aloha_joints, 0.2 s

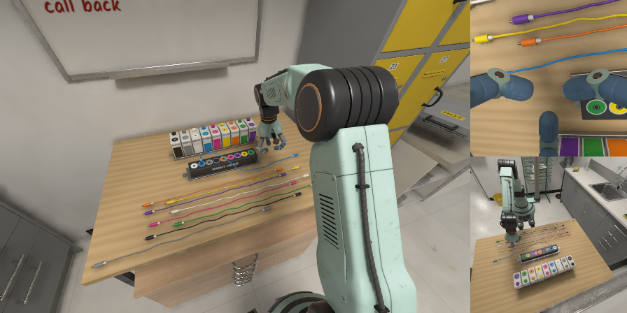R joints 10 29 82 -10 63 -54, 537 -139 143, -4 -18 -98, 65 74 -16, 29, tips 0 -23 133, 20 11 133, -20 11 133. Torso joints 291. Base. Camera 49 184 647, 68 -23 -70, -32 -95 0
[0.173, 0.514, 1.425, -0.180, 1.100, -0.946, 0.21, 0.000, -0.023, 0.133, 0.020, 0.011, 0.133, -0.020, 0.011, 0.133, 0.291, 0.000, 0.000, 0.000]

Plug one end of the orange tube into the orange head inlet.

[0.267, 0.535, 1.452, -0.081, 1.036, -0.711, 0.21, 0.000, -0.023, 0.132, 0.019, 0.011, 0.133, -0.019, 0.011, 0.132, 0.291, 0.000, 0.000, 0.000]
